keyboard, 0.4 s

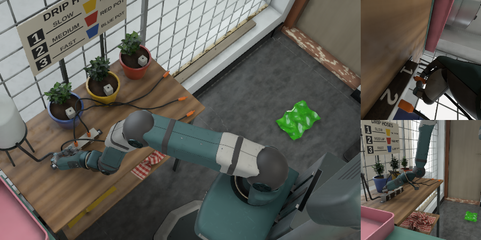R -269 1433 593, -46 48 74, -84 2 -54, 0, tips 19 35 105, 19 56 108, 5 36 70. Camera 1487, 11 88 46, 99 -12 0

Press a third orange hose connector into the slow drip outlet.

> d1 f8 w1
